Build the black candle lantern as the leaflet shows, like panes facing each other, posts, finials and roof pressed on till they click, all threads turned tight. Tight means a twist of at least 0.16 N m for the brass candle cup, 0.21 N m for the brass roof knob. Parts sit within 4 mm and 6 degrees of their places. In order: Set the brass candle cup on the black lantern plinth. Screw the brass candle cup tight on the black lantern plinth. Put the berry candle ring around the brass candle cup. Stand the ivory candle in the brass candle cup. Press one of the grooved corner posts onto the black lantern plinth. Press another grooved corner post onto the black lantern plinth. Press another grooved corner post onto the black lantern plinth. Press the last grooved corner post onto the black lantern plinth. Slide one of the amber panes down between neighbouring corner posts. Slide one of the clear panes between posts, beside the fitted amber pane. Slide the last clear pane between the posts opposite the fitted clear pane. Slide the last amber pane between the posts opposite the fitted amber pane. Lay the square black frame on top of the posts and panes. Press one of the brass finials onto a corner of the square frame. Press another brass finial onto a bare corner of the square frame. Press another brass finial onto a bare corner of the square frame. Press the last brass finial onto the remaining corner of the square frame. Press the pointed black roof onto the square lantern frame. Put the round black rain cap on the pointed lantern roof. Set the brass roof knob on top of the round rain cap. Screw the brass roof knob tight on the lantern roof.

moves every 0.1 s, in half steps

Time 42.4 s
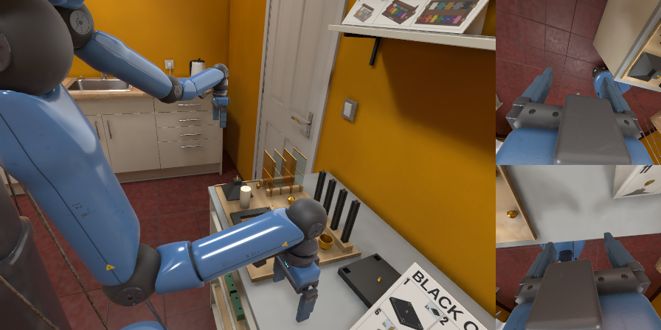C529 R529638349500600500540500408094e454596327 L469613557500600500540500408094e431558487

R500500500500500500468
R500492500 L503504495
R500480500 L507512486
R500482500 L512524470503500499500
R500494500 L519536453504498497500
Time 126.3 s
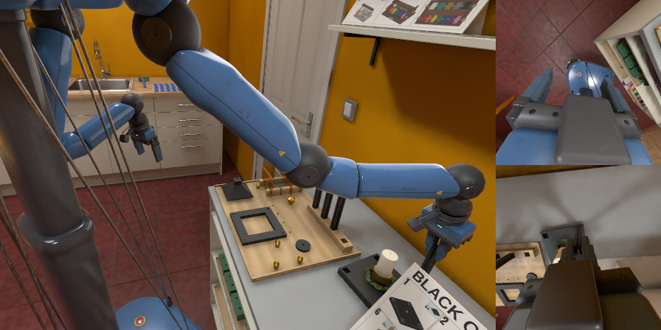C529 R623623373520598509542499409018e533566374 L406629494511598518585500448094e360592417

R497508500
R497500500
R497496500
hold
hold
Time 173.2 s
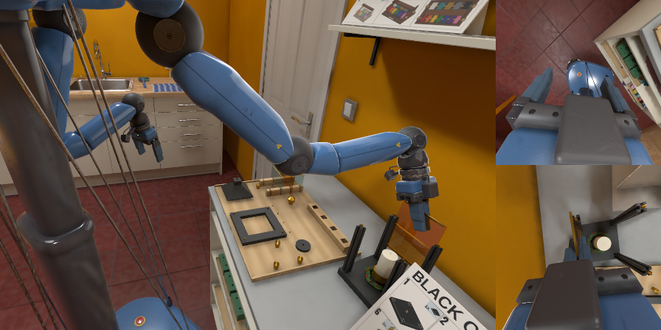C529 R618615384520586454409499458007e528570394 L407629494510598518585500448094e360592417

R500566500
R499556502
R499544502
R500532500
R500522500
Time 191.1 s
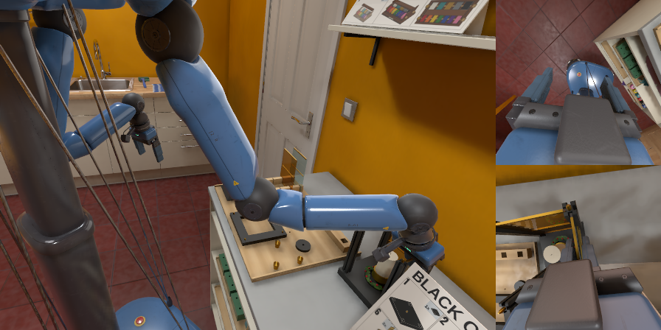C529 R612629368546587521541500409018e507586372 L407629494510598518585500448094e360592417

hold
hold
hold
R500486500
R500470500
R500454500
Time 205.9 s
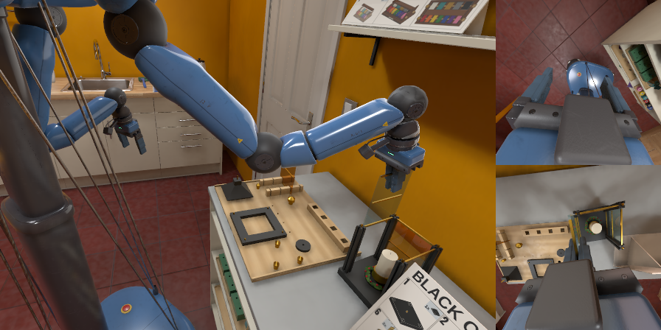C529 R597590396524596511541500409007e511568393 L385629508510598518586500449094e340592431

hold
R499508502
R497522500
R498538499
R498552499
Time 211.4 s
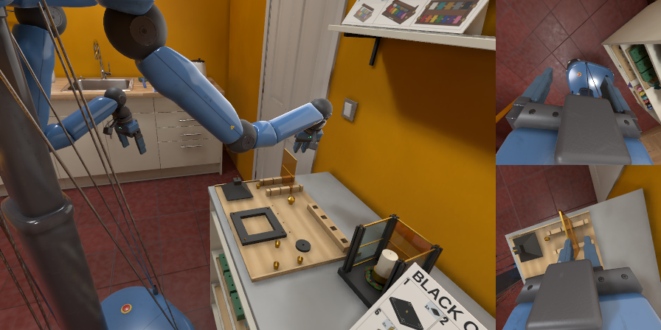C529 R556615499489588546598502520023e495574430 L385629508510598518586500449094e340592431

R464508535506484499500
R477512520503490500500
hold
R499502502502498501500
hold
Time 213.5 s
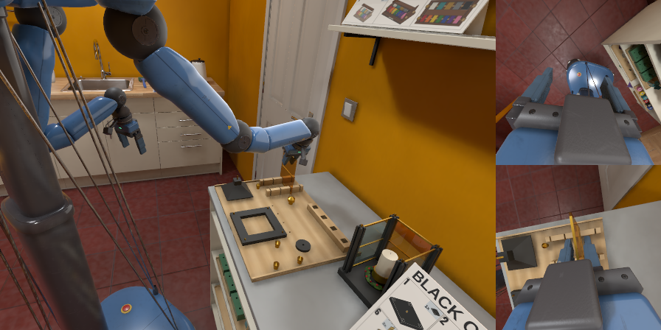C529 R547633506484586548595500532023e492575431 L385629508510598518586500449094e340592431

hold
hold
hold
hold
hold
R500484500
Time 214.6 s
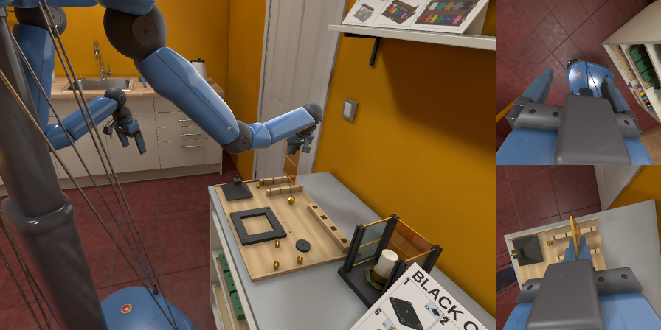C529 R550619503488588547597500525007e492575431 L385629508510598518586500449094e340592431

R545454456491530498500
R550460453490534497500
R548464449491534498500
R545464449491534498500
R542464447492536497500
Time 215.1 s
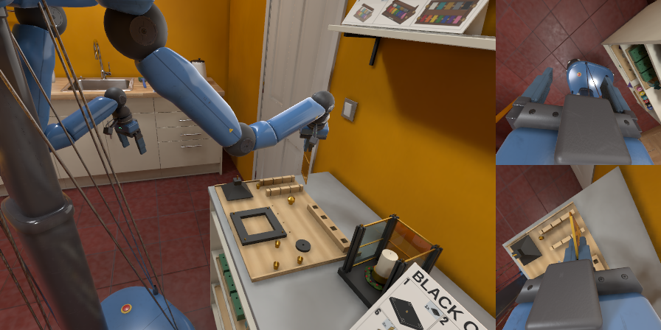C529 R562609491502591541600500497007e495575427 L385629508510598518586500449094e340592431

R539464447494536495500
R536464445495536496500
R535462446495536496500
R532464444497536498500
R531464445497536498500
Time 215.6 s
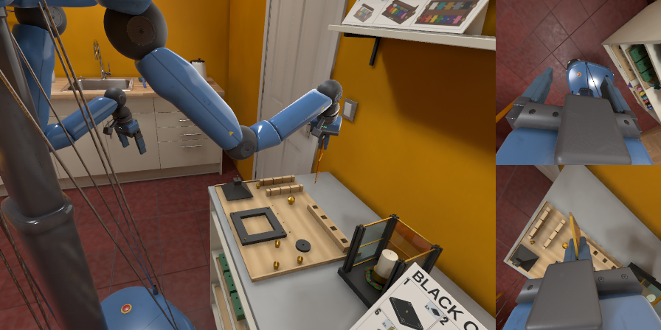C529 R573599474519593532591495459007e496576423 L385629508510598518586500449094e340592431

R527466443497536498500
R525464444498536496500
R522464444498536496500
R519462444499536494500
R517464443501534496500
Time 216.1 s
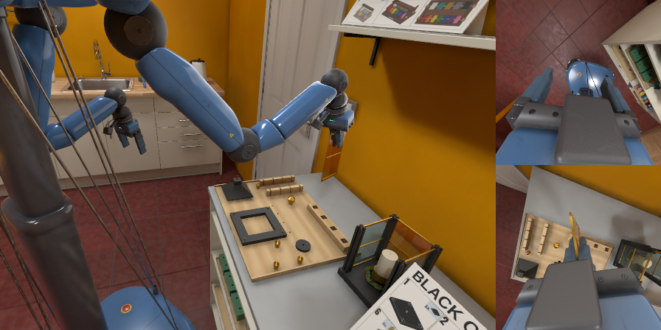C529 R579589459533592522572491431007e497576419 L385629508510598518586500449094e340592431

R516466442501536496500
R512464444501536496500
R509464444504536495500
R509468444504536495500
R509472444504536495500
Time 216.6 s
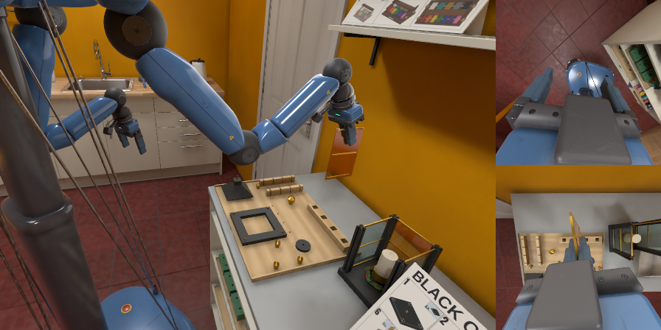C529 R583580443542590512543491410007e498576416 L385629508510598518586500449094e340592431

R507474443504536495500
R507476443502536497500
R506480445504534498500
R506482445504534498500
R506488445504536498500
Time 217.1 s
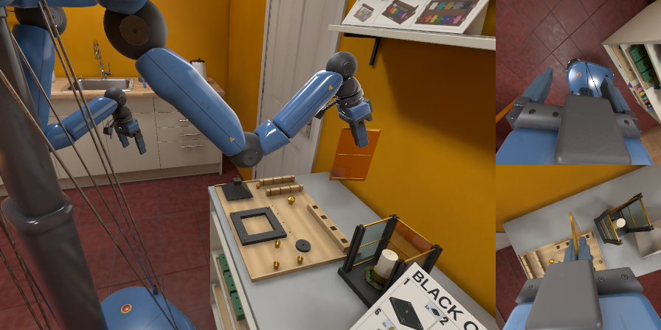C529 R585574428547588500510494401007e500576412 L385629508510598518586500449094e340592431

R508490446504536498500
R509494444503536500500
R507498443503536500500
R508502446503536500500
R509504444503536500500
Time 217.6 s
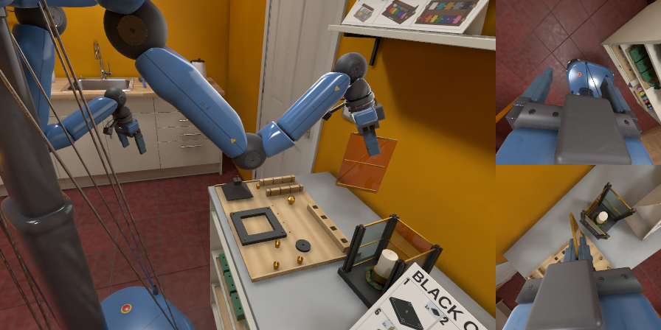C529 R587574412545588486476498403007e502575408 L385629508510598518586500449094e340592431

R510506443500536500500
R507510443500536500500
R506510442502536501500
R505508444500536500500
R503508442500536500500
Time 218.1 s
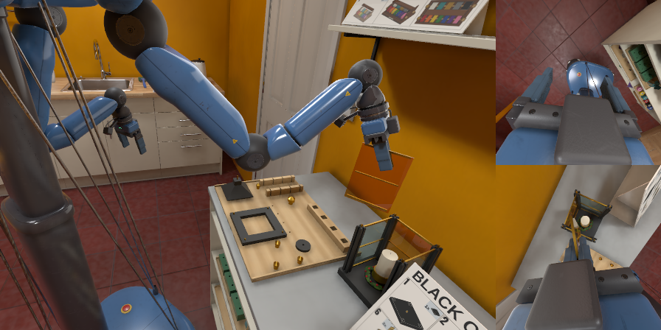C529 R589577396537589472444498417007e504574404 L385629508510598518586500449094e340592431

R501508441500536497500
R500508440500536497500
R497508443500536497500
R499506442497536498500
R497508443497536498500
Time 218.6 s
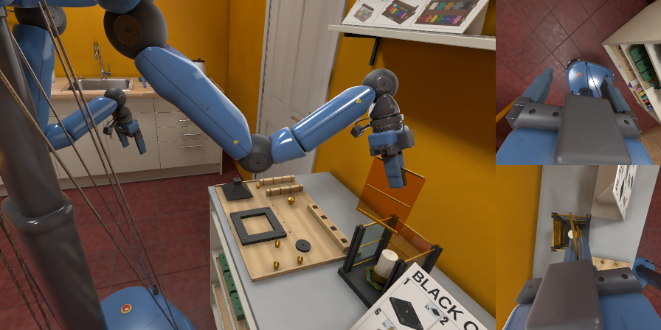C529 R589580381529588461421499439007e506572400 L385629508510598518586500449094e340592431

R494510448498532496500
R492510457498526496500
R495512469498520499500
R496512482498512499500
R498506493
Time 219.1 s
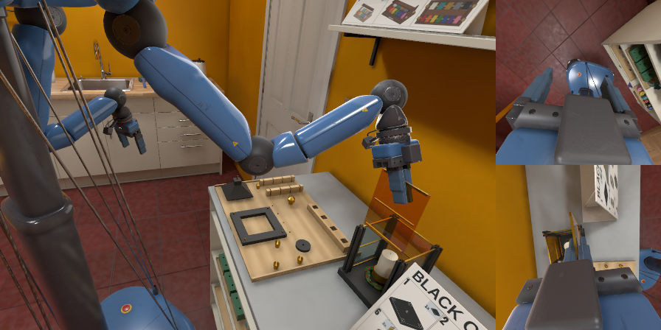C529 R588584371521586454409500459007e507572397 L385629508510598518586500449094e340592431

hold
hold
R500506500
R500514500
R500518500
R500518500
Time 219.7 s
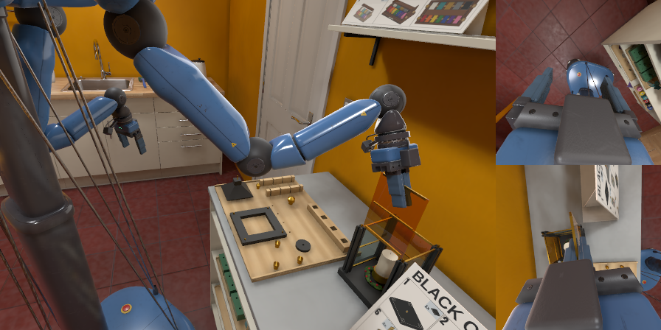C529 R588586371521586454409500458007e505573397 L385629508510598518586500449094e340592431

R500516500
R500512500
R499506502
hold
hold
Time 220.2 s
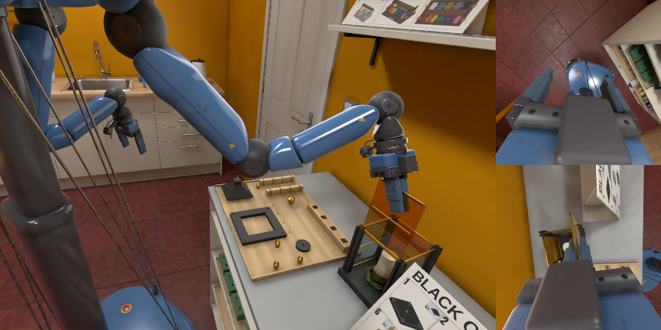C529 R589589371521586454409500458007e504574397 L385629508510598518586500449094e340592431

hold
R500510500
R500522500
R498538499
R499552502
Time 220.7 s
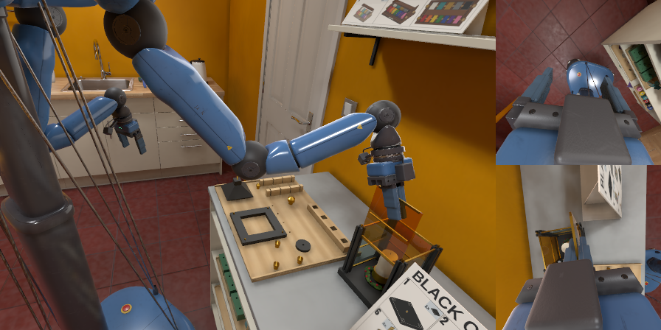C529 R588596371521586454409500458007e503576397 L385629508510598518586500449094e340592431

R499562502
R499568502
R500568500
R500568500
R499568502
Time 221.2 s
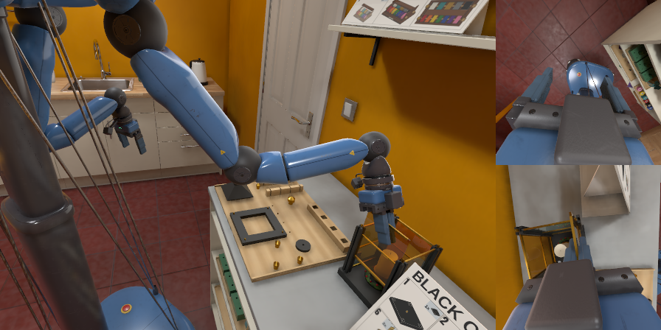C529 R589615371521586454409500459007e498579397 L385629508510598518586500449094e340592431

R499564502
R499556502
R500546500
R500532500
R497522500
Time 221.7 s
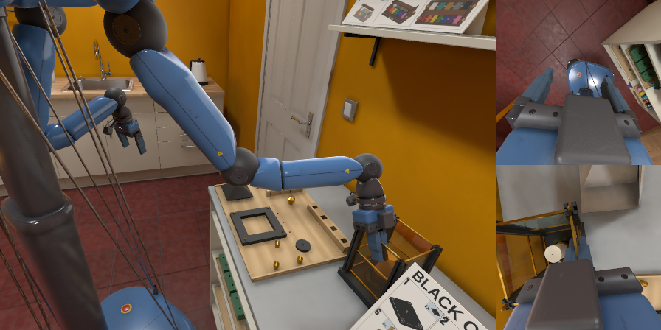C529 R589629371521586454409500458007e496581397 L385629508510598518586500449094e340592431

R499510502
hold
R500500500
hold
R500500500500502500511
hold
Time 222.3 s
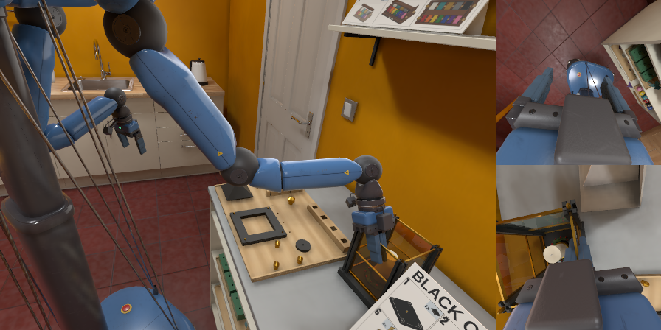C529 R589629371521586454409500459007e496581397 L385629508510598518586500449094e340592431

R500500500500500500500
hold
hold
hold
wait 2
R500486500
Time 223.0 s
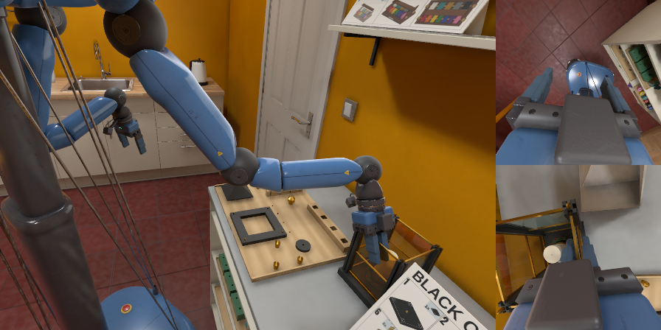C529 R589629371521586454409500459018e496581397 L385629508510598518586500449094e340592431

R500472500
R500456500
R498444499
R500436500
R499436504500498500525
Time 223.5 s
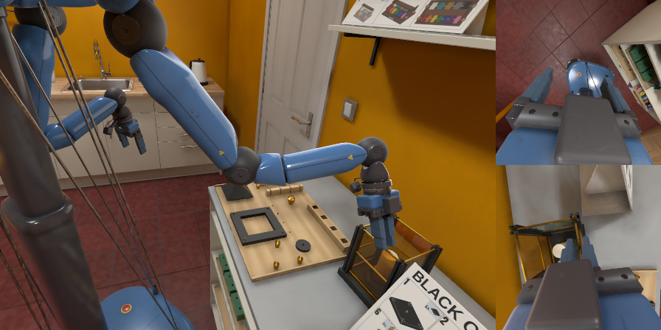C529 R589615371521586454409500459018e497580397 L385629508510598518586500449094e340592431

R491436526503492502500
R481438548505484506500
R471462569508476509500
R464490583510470510500
R458508586510466510500
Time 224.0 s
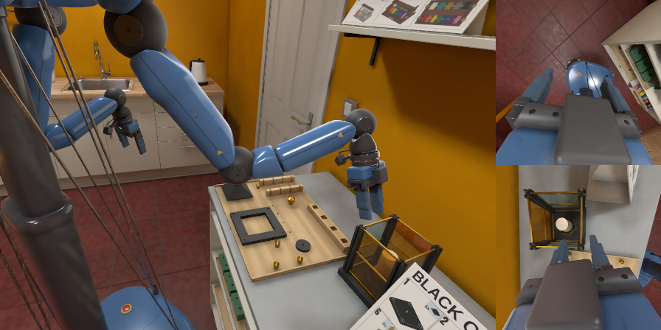C529 R583605385524590463418499443043e495582400 L385629508510598518586500449094e340592431

R457514585508466509500
R454520583508466509500
R453524580507466510500
R450528577507466510500
R448532576507466510500
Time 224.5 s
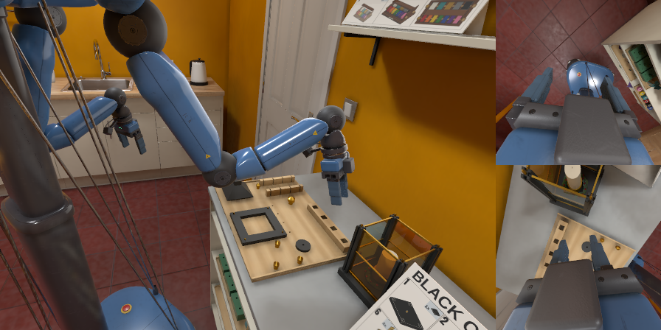C529 R568611410526595480444498418043e484588405 L385629508510598518586500449094e340592431

R448534573504466511500
R446538572504466511500
R443542570504466511500
R438546566504468511500
R435552564503468512500
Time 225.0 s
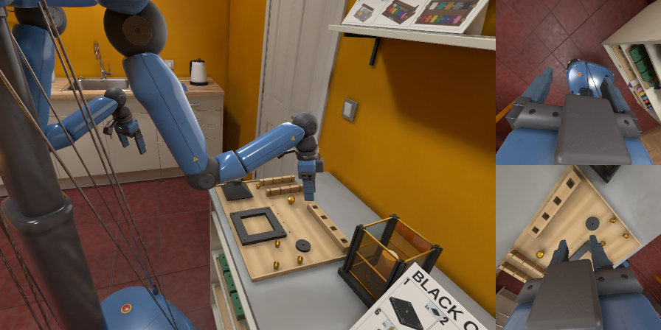C529 R553623429520597491473496404043e472592407 L385629508510598518586500449094e340592431

R435556561503466512500
R430558557503466512500
R428558553503468512500
R424558548502470511500
R421556543502468511500
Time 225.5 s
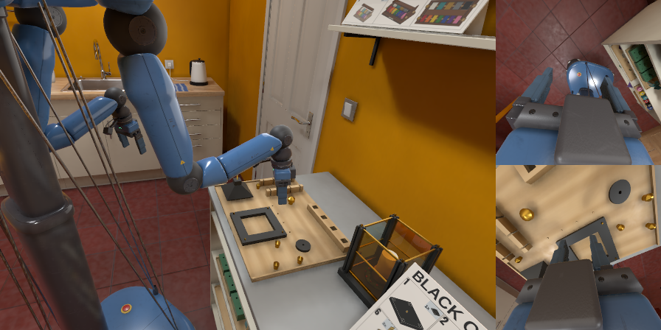C529 R532639444511599497504496400043e460596406 L385629508510598518586500449094e340592431

R417556538502468514500
R416556532502470514500
R422550524502474511500
R435544517501478508500
R457536511502484507500
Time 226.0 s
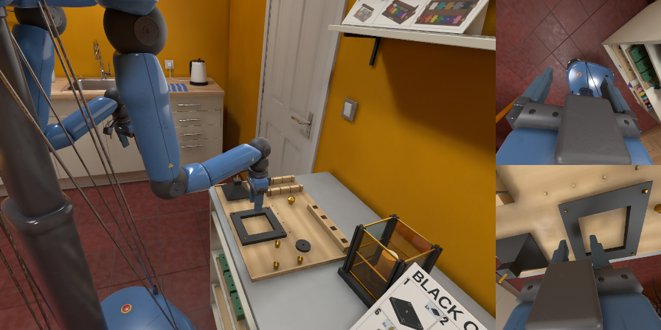C529 R512653452501600499530499405043e450597401 L385629508510598518586500449094e340592431

R476526505502492504500
R490512503
hold
hold
hold
R500506500
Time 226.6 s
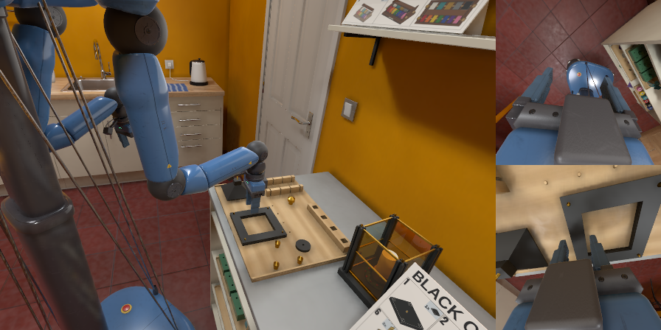C529 R510655452500600500532500405043e449597400 L385629508510598518586500449094e340592431

R497514500
R497522500
R500528500
R500526500
R500516500
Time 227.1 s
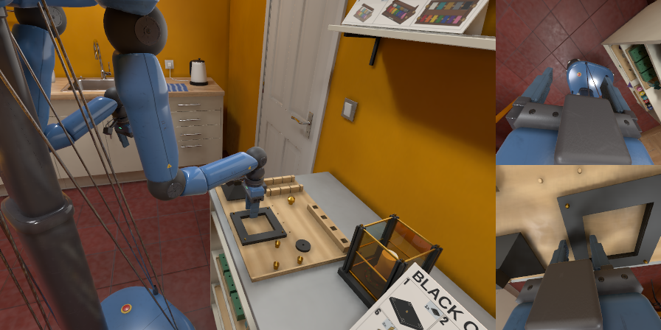C529 R510662452500600500532500405043e449597401 L385629508510598518586500449094e340592431

R500508500
hold
hold
R500498500500500500460
R500500500500500500460
R500500500500500500460
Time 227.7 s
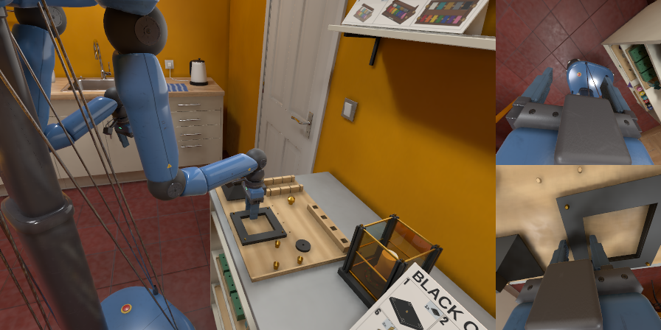C529 R510663452500600500532500405037e449597401 L385629508510598518586500449094e340592431

hold
R500498500500500500470
hold
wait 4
R500486500
R502470501
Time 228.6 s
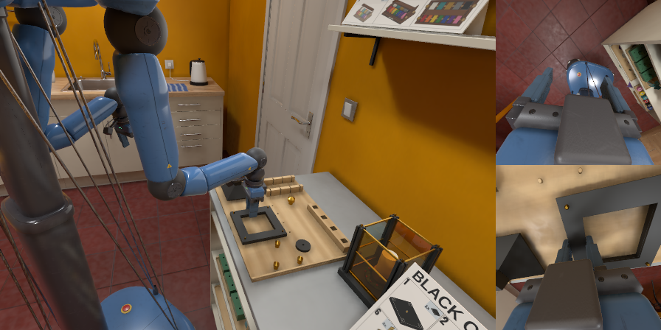C529 R510661452500600501532500405030e449597400 L385629508510598518586500449094e340592431

R512450501500498500500
R523432502
R544424505501498496500
R562424504502496494500
R579432501502496494500
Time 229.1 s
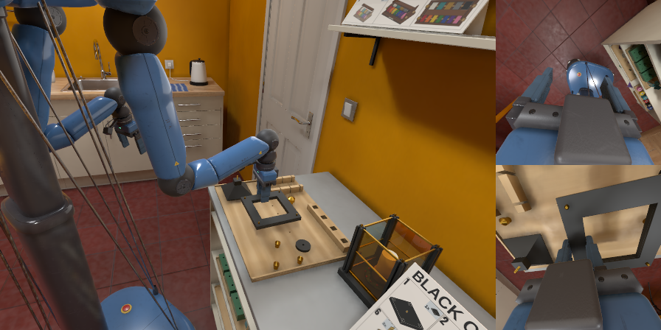C529 R521642453503600503534502406030e455597404 L385629508510598518586500449094e340592431

R588440498502496494500
R590444492502496491500
R590442487502496491500
R586440482502496491500
R584438478500498490500
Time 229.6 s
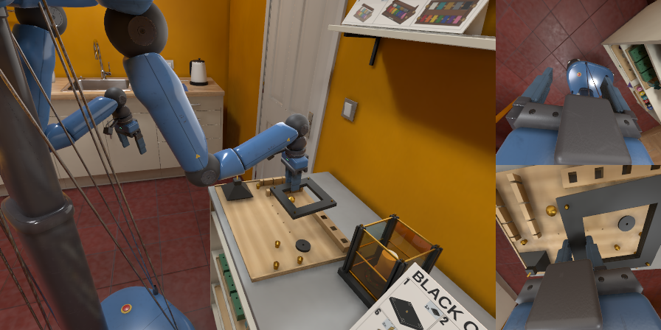C529 R546627450509599506538502408030e471592411 L385629508510598518586500449094e340592431

R581438471499498492500
R579438467499496492500
R579440461
R579444454498498493500
R575450446496498495500
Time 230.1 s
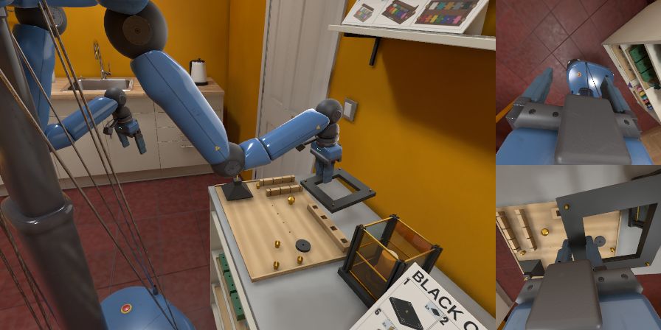C529 R566613441514599506540500409030e488584412 L385629508510598518586500449094e340592431

R573454439497498498500
R569460431496498499500
R566470425493498502500
R559482417494500505500
R553492412494502508500
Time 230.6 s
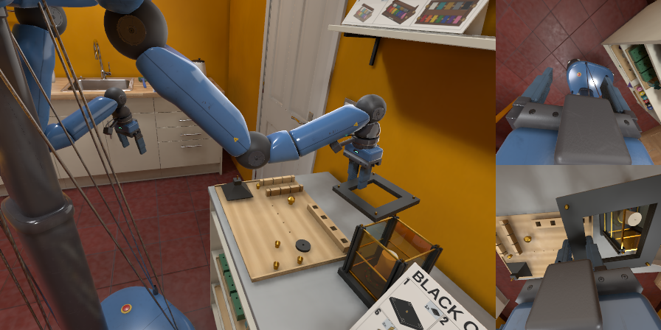C529 R587604419511599503542498409030e504573406 L385629508510598518586500449094e340592431

R544502408496502509500
R536506407496500512500
R525514416497500510500
R517520430497502508500
R508524459
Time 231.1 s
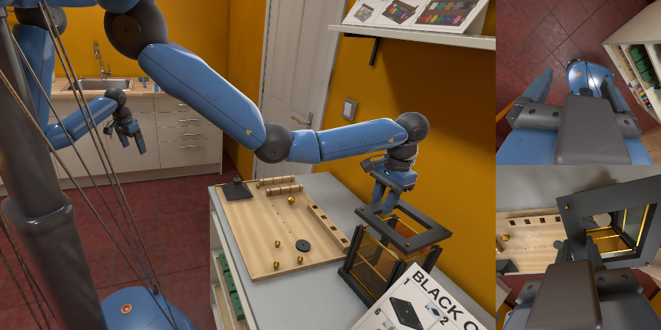C529 R595609397501600501541501409030e515563396 L385629508510598518586500449094e340592431

R503522482497500500500
R498514496
hold
hold
hold
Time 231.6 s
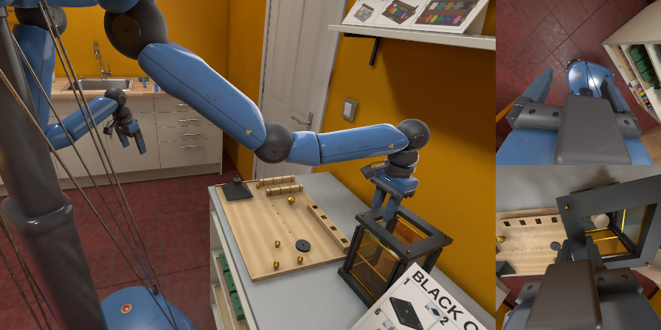C529 R595612396500600501542500409030e515563396 L385629508510598518586500449094e340592431

R500508500
R500518500
R500520500
R500516500
R500510500498500499500
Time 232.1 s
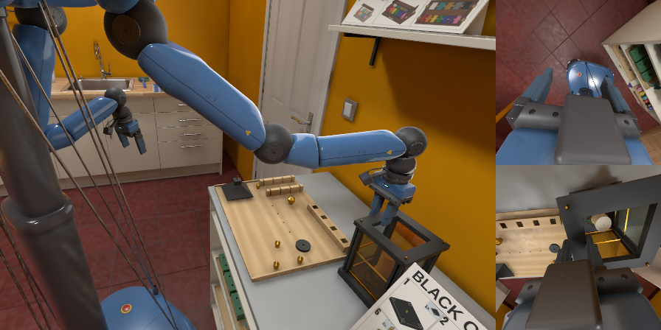C529 R595616396500600500541500409030e515563396 L385629508510598518586500449094e340592431

hold
hold
R500500500500500500511
hold
hold
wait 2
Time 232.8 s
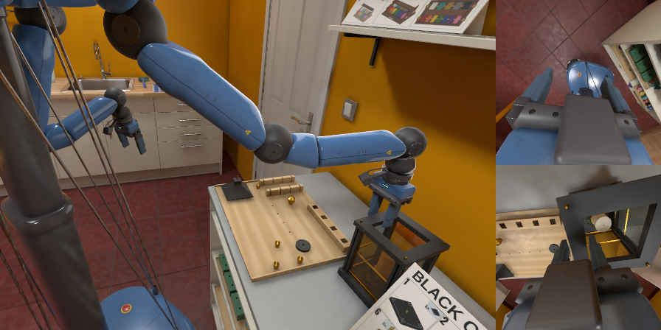C529 R595616396500600500541500409041e515563396 L385629508510598518586500449094e340592431

hold
hold
hold
R498488499
R499474502
R497464508498504496500
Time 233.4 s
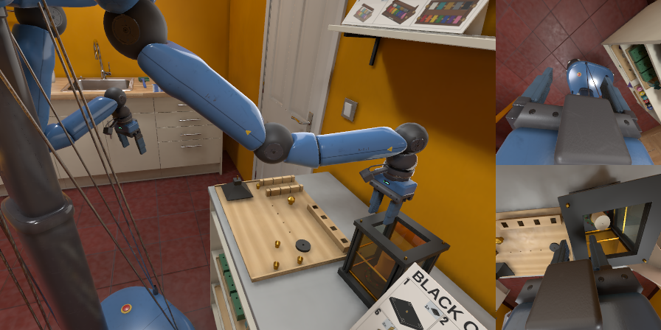C529 R595613396501600500541499409041e515563396 L385629508510598518586500449094e340592431

R492460517495508494500
R477474528493516490500
R458492536492522484491
R445502537492526481500
R438502536493528480500
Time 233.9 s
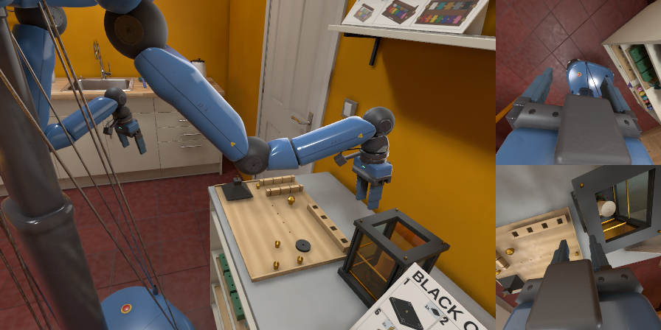C529 R585608404514599491522488403034e504575401 L385629508510598518586500449094e340592431

R435506531494528481500
R434512525497528480500
R433518520497528480500
R434522518499528482500
R435530514502528481500
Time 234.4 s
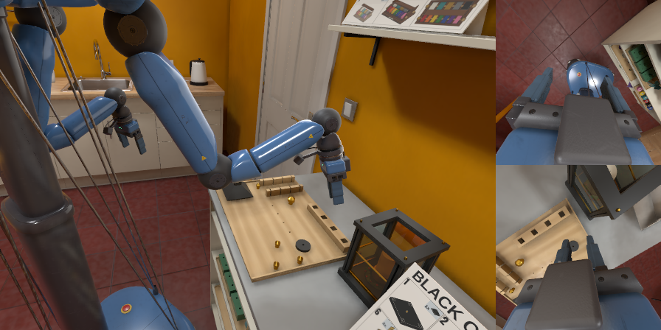C529 R567613411530594483493485401032e481589404 L385629508510598518586500449094e340592431

R437536511502526481500
R437548508502526481500
R438558506501528478500
R439566505504526478500
R439572502504522478500
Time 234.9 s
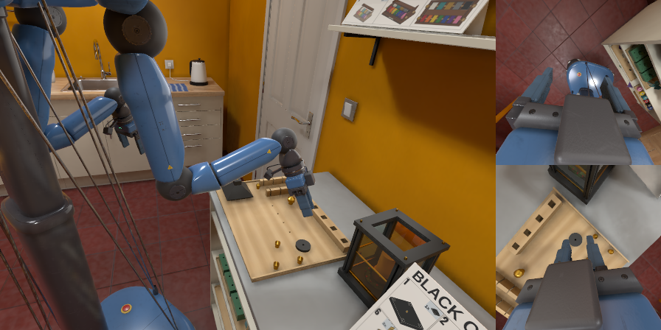C529 R550628413543587476466491406032e455597400 L385629508510598518586500449094e340592431

R440574497504518481500
R444568498505514484500
R453560500504508488500
R463550500503504492500
R470546500502504494500
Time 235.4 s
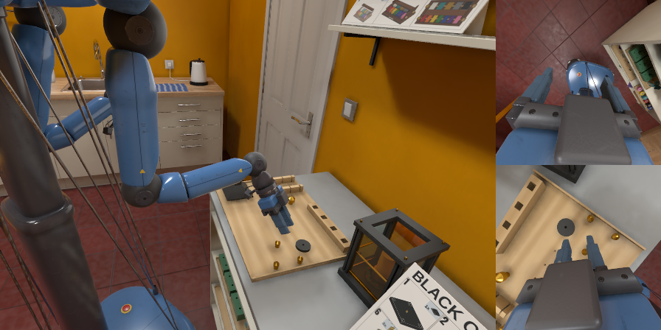C529 R536645412551582474456499410032e436597392 L385629508510598518586500449094e340592431

R474542501
R480534500
R484526498
R492514501
hold
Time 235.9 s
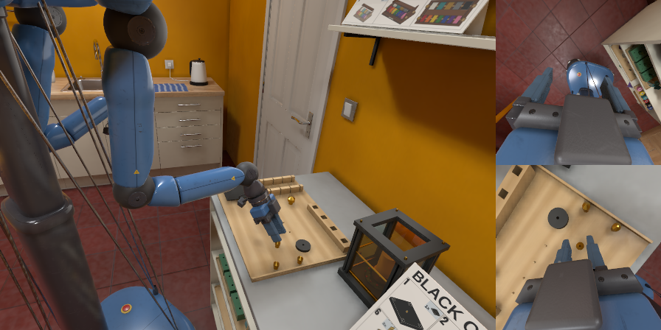C529 R532652412551582474456499410032e432597390 L385629508510598518586500449094e340592431

R500500500
hold
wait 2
R500506500
R500516500
R501528498
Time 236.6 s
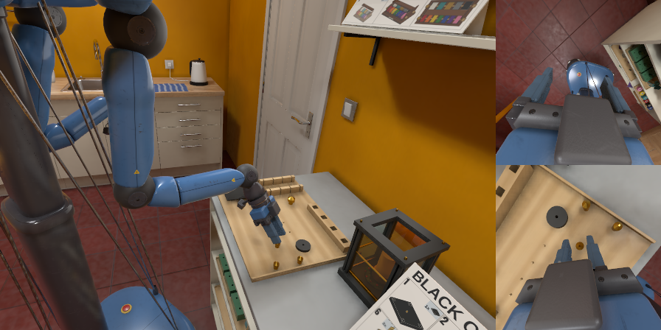C529 R532654412551582474456499410032e432597390 L385629508510598518586500449094e340592431

R501534498
R500530500
R499520502
R499510502
R500502500
